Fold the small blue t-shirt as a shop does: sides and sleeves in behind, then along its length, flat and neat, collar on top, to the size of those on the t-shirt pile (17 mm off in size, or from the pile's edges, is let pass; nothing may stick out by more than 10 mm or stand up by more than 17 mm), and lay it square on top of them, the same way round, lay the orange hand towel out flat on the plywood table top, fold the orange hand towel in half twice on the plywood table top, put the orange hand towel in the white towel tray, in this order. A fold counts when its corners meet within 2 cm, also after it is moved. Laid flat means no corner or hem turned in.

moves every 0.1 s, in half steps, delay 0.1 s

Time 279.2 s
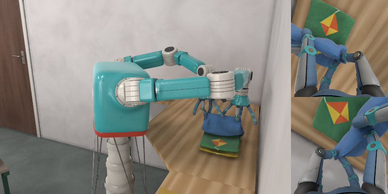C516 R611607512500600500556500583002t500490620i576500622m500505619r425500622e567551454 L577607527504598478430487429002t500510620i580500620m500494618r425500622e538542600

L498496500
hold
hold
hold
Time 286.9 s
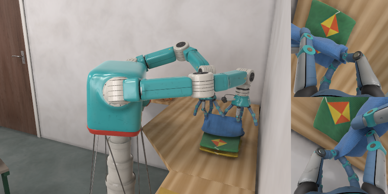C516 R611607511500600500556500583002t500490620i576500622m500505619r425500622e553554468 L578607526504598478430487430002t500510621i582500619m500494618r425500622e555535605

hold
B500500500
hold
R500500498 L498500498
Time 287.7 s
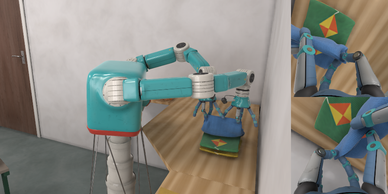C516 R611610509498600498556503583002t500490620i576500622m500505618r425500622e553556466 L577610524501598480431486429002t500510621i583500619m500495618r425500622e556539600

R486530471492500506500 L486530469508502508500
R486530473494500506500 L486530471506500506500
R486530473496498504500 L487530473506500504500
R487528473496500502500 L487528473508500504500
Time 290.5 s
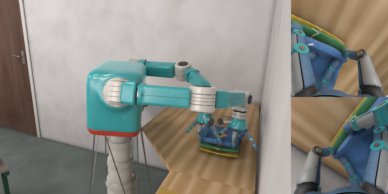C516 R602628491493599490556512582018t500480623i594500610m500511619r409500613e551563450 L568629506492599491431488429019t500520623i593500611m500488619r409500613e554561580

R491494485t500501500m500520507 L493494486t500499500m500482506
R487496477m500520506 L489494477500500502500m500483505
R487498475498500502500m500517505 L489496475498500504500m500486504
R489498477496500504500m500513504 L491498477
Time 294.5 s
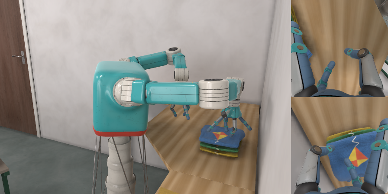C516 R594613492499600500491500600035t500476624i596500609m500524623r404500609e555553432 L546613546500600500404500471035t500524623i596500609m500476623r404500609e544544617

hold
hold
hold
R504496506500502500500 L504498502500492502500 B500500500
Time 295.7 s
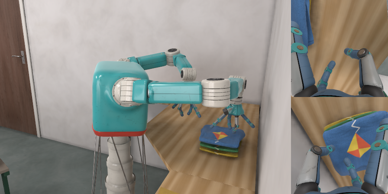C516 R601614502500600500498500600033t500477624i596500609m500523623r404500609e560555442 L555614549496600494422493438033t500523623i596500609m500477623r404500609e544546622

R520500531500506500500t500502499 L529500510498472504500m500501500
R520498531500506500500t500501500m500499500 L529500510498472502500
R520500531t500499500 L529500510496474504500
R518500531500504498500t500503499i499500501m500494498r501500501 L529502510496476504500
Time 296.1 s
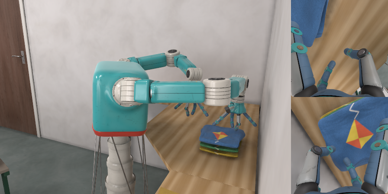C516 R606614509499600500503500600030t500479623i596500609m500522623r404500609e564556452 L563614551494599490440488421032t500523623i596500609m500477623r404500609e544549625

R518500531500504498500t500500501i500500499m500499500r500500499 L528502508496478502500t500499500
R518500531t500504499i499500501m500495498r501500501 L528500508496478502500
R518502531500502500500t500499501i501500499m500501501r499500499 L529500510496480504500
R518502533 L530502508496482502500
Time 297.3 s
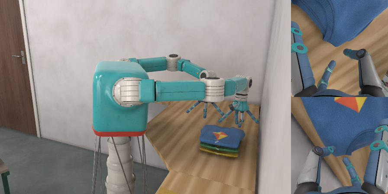C516 R619619530500600500507500600027t500480624i595500610m500520623r405500610e566562482 L584619553494598480474479406029t500521623i596500609m500479623r404500609e545557621

R507508516 L519510489498496500500
L508504494
L502498498
R498496500
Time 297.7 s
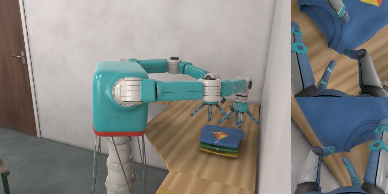C516 R620621533500600500507500600027t500480624i595500610m500520623r405500610e566563486 L588621551494597478477477405029t500521623i596500609m500479623r404500609e546558619

hold
hold
hold
R500508500 L498510498
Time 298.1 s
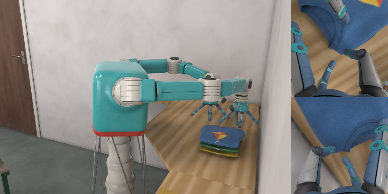C516 R620621533500600500507500600027t500480624i595500610m500520623r405500610e566563486 L588621551494597478476478405029t500521623i596500609m500479623r404500609e546558619

R502522500 L496524498
R502528500 L496532498
R502526500 L496530496
R502526498 L496530496
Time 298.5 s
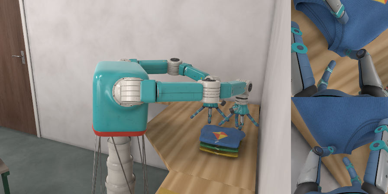C516 R621625534500600500507500600027t500480624i595500610m500520623r405500610e565566487 L588626551495597478476478405029t500521623i596500609m500479623r404500609e546561618

R500524498 L496528498
R500516500t500499500 L498518500
hold
R500514502t500497501
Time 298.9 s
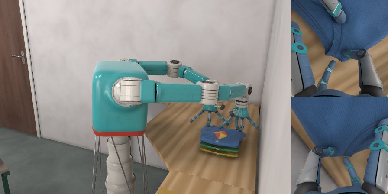C516 R621629533501600500507500600025t500482622i595500610m500520623r405500610e565568489 L587630550495597477476477406028t500520623i596500609m500479623r404500609e546564617

Rt500496502 Lt500502501
L498510502
hold
Rt500495503
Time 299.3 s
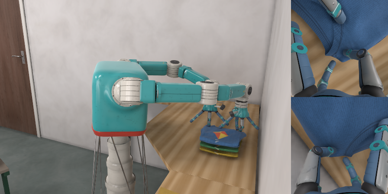C516 R622629533500600499507501600025t500482621i595500610m500520623r405500610e565568489 L587630550495597477476477406029t500521622i596500609m500479623r404500609e546564618

hold
hold
Rt500494504
R498512500t500498503m500498500r498500499 Lt500499501m500503500
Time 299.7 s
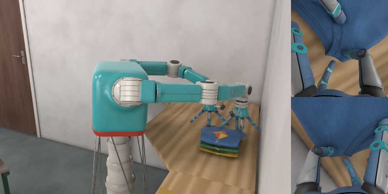C516 R622629533501600499507501600025t500481622i595500610m500520623r405500610e565568489 L587630550495597477476476406029t500521622i596500609m500479623r404500609e546564618

R498510498t500501500i501500499m500494498r499500499 L498506500t500498500i499500500m500506498r501500500
R498508496t500501501m500497500r499500499 L496502498t500502501i500500499m500502500r500500499
R498506496t500502499m500495498 L496502496t500497499i499500500m500506498r499500500
R498506496t500508497i499500501m500487494r503500503 L496502494502500500500t500490496i498500502m500515493r501500501
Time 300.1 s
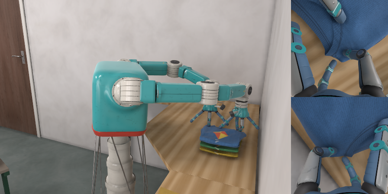C516 R622629533500600499507501600020t500484622i595500610m500516622r404500609e565568488 L587630549495597477477477406024t500519622i595500609m500482622r405500609e546564618

R498506496t500502502i502500498m500497501r499500499 L496500494t500497501i501500500m500503501r499500500
R498504496t500498502m500499502e502496494 L496500496m500500502
R496502498t500495503m500503503 L498498496t500501503m500498504
R498506496t500507497i500500499m500487493r501500500 L496500494t500499502m500502501
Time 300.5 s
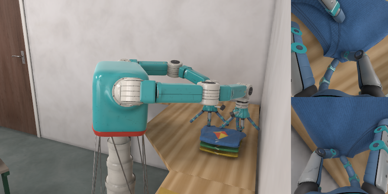C516 R622629532500600500507500600010t500488621i595500610m500512623r405500610e566567486 L587630548495597478477477405013t500513621i596500608m500487622r403500608e546563616

R498506492t500516490i498500502m500473480r502500502 L496500492t500498501m500504500
R496504494t500521485i496500504m500468472r505500504 L496500492t500498502
Rt500517488i495500504m500476479r505500504 Lt500497498m500510495r501500501
R498500498i494500504m500478481r505500504 Lt500489493i497500502m500522486r503500503
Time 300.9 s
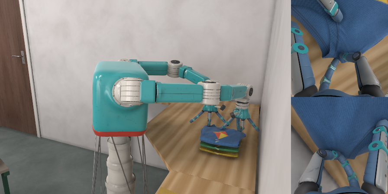C516 R621629531500600500507500600000t500494618i592500613m500501616r409500613e566567485 L587630547495597478476477406005t500508622i596500609m500490623r403500608e546563616

Rt500515490i495500504m500480484r506500504 Lt500482487i494500505m500530476r506500505
Rt500494505i504500497m500508507r496500496 Lt500480485m500530473r507500505
Rt500499504i507500494m500505506r491500492 L498498500t500479485i495500504m500531473r506500505
Rt500500504 Li495500504m500531472r505500504
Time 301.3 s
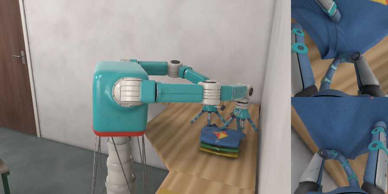C516 R621629531500600500507500600000t500494620i591500613m500504620r412500615e566567485 L587630547495597478476477405000t500507620i591500613m500494621r410500614e546563615

Rt500502503m500499502 Li495500504r506500504
Rt500503502m500497501 Li494500504r505500503
Rt500503501m500495502 Li496500503
Rt500504501m500493502 Lr504500502
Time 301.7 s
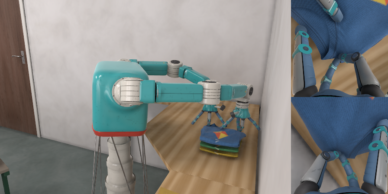C516 R621628531500600500507500600000t500496623i593500611m500506624r404500608e566567485 L586630547495597478477477405000t500507620i587500616m500494621r415500618e546563615

Rt500505499m500491499 Li498500501r505500503
Rt500513492i501500499m500478488r501500501 Li499500500r505500503
Rt500523482i499500501m500462472r503500502 Lr504500502
Rt500529475i496500503m500454460r504500504 Li498500501
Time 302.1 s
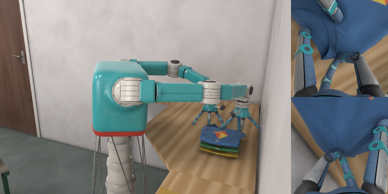C516 R622628531500600500507500600000t500497625i593500611m500505627r404500608e566566485 L586630547495597478477477405000t500507620i583500619m500494621r420500620e546563615

Rt500528476i495500504m500455460r505500504 Li496500502
Rt500527477i495500504m500455459r505500504 Li495500503r502500501
Ri494500504r505500504
Ri496500503r506500504 Li497500501
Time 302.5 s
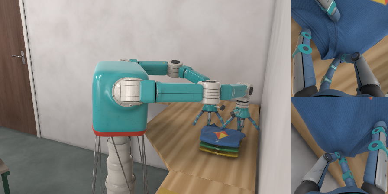C516 R622628531500600500507499600000t500498623i589500614m500503627r409500612e566566485 L586630547495597478477477405000t500507620i580500620m500494621r422500621e546563615

Rr506500504 Li499500500r501500500
Ri497500502r506500504 Li499500500
Ri498500501r506500503 Li498500501r501500500
Rr506500503
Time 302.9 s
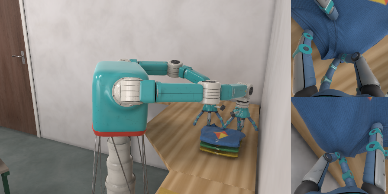C516 R622628531500600501507499600000t500498623i586500617m500503627r415500617e566566485 L586630547495597478477477405000t500507620i577500621m500494621r424500622e546563615

Ri499500501r506500503
Ri497500502
Rr503500502
Ri499500501r503500502
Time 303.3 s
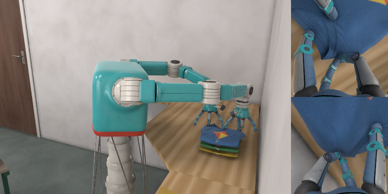C516 R622628531500600501507499600000t500498623i585500618m500503627r422500620e566566485 L586630547495597478477477405000t500507620i575500622m500494621r425500622e546563615

hold
hold
Ri501500500
hold
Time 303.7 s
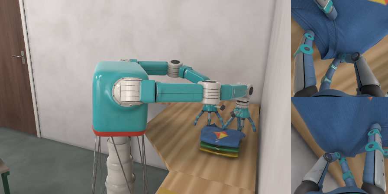C516 R622628531500600501507499600000t500498623i584500618m500503627r424500622e566566485 L586630547495597478477477405000t500507620i575500622m500494621r425500622e546563615

hold
hold
hold
hold
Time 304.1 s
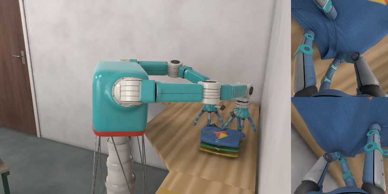C516 R622628531500600501507499600000t500498623i584500618m500503627r425500622e566566485 L586630547495597478477477405000t500507620i575500622m500494621r425500622e546563615

hold
hold
hold
hold
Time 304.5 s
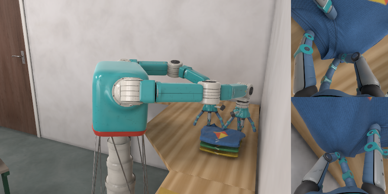C516 R622628531500600501507499600000t500498623i584500618m500503627r425500622e566566485 L586630547495597478477477405000t500507620i575500622m500494621r425500622e546563615

hold
hold
hold
hold
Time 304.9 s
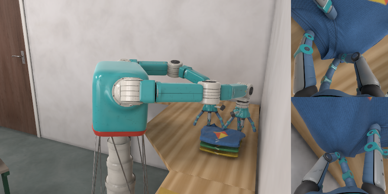C516 R622628531500600501507499600000t500498623i584500618m500503627r425500622e566566485 L586630547495597478477477405000t500507620i575500622m500494621r425500622e546563615

hold
hold
hold
hold
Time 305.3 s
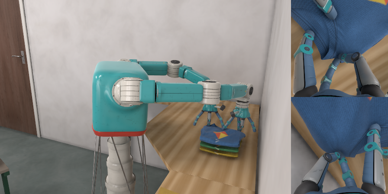C516 R622628531500600501507499600000t500498623i584500618m500503627r425500622e566566485 L586630547495597478477477405000t500507620i575500622m500494621r425500622e546563615

hold
hold
R500498502488494501500t500524480i502500498m500459464r498500499
R502488504476488503500t500515489i507500495m500473480r490500495
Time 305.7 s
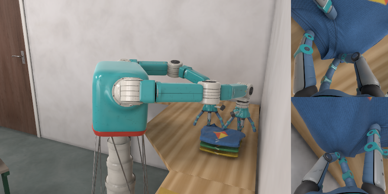C516 R622628531500600501507499600000t500498623i584500618m500503627r425500622e566566485 L586630547495597478477477405000t500507620i575500622m500494621r425500622e546563615

R501488510472488500500t500493499i512500491m500497493r488500493
R497490514476490499500t500483500m500518498r482500488
R496494508486494499500i507500494m500520499
Rt500487500i503500497m500517499
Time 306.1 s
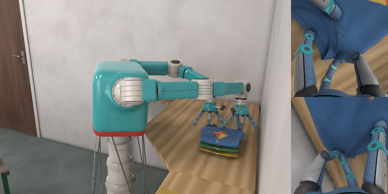C516 R622627533500598482498518598007t500488623i593500611m500508624r410500614e560567505 L587630547495597478477477405000t500507620i575500622m500494621r425500622e546563616

Rt500494500i503500497m500508499
hold
R498504502i503500497r499500499
R498510500i503500497
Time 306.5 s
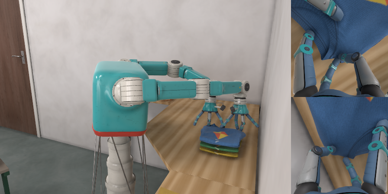C516 R622627532500598481498519598028t500479623i593500611m500521623r404500609e559568506 L587630547495597478477477405000t500507620i575500622m500494621r425500622e546563616

R496514500i503500497
R496512500r499500499
hold
hold
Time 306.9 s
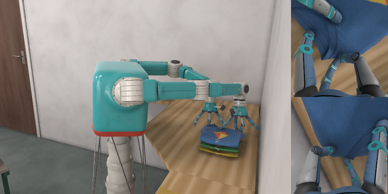C516 R622630533500598481498519598028t500479623i593500612m500521623r405500610e559569506 L587630547495597478477477405000t500507620i575500622m500494621r425500622e546563616

hold
Rt500499501i504500496
Rt500502500m500496499
R498502496t500508497i502500498m500488495r501500500
R498502494t500516492i499500500m500477488r503500502
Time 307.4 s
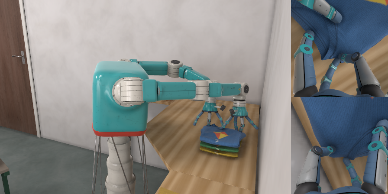C516 R621630533500598481498519598028t500479623i593500612m500520623r405500610e559569506 L587630547495597478477477405000t500507620i575500622m500494621r425500622e546563616

R498502494t500523486i497500502m500470479r505500504
R498500496t500520487i496500503m500474481r504500503
R498498494t500515491i496500503m500481486r503500502
R498498492t500515490i496500503m500480485r502500502
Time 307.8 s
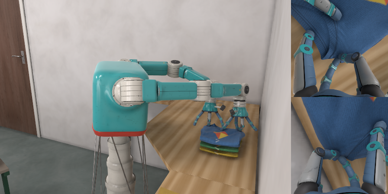C516 R621630532500598481498519598000t500491617i589500614m500504615r412500615e561569502 L587630547495597478477477405000t500507620i575500622m500494621r425500622e546563616

R500498492t500516490
R500498492t500517488i497500502m500478483
R500498494t500518488m500478483
R500498494t500519487m500477482r501500501
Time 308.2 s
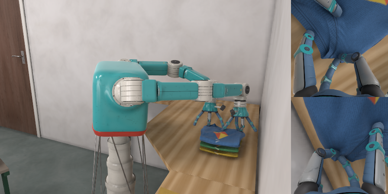C516 R621630530500598481498519598000t500491619i587500616m500504616r415500617e562568499 L587630547495597478477477405000t500507620i575500622m500494621r425500622e546563616

Rm500476482r502500501
Rm500476481
Rt500520486m500475480r501500500
Rt500521485m500475479
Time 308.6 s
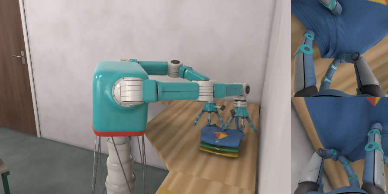C516 R621629530500598481498519598000t500491620i586500617m500504618r418500619e562568498 L587630547495597478477477405000t500507620i575500622m500494621r425500622e546563616

hold
Rm500474478
hold
hold
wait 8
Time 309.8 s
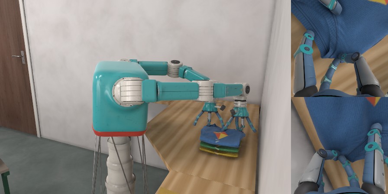C516 R621629530500598481498519598000t500492621i585500617m500505619r420500621e562568498 L587630547495597478477477405000t500507620i575500622m500494621r425500622e546563615

hold
hold
hold
hold
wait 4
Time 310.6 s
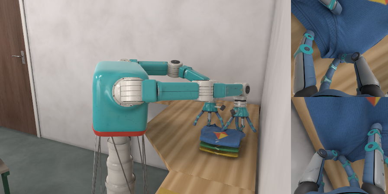C516 R621629530500598481498519598000t500492621i585500617m500505619r420500621e562568498 L587630547495597478477477405000t500507620i575500622m500494621r425500622e546563615

hold
hold
hold
hold
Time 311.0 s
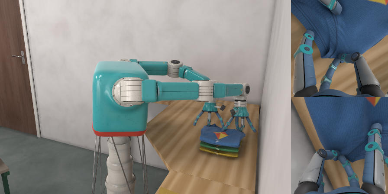C516 R621629530500598481498519598000t500492621i585500617m500505619r420500621e562568498 L587630547495597478477477405000t500507620i575500622m500494621r425500622e546563615

hold
hold
hold
hold
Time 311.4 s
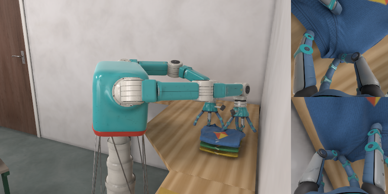C516 R621629530500598481498519598000t500492621i586500617m500505619r420500621e562568498 L587630547495597478477477405000t500507620i575500622m500494621r425500622e546563615

hold
hold
hold
hold
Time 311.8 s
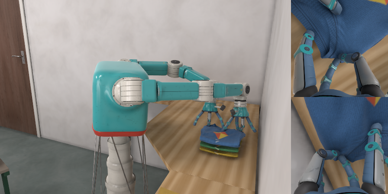C516 R621629530500598481498519598000t500492621i586500617m500505619r420500621e562568498 L587630547495597478477477405000t500507620i575500622m500494621r425500622e546563615

hold
hold
hold
hold
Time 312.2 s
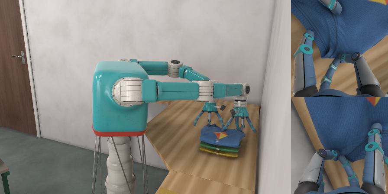C516 R621629530500598481498519598000t500492621i586500617m500505619r420500621e562568498 L587630547495597478477477405000t500507620i575500622m500494621r425500622e546563615

hold
hold
hold
hold
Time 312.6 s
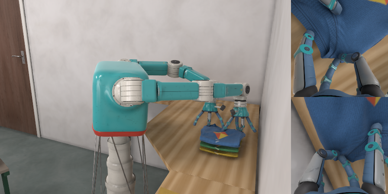C516 R621629530500598481498519598000t500492621i586500617m500505619r420500621e562568498 L587630547495597478477477405000t500507620i575500622m500494621r425500622e546563615

hold
hold
hold
hold
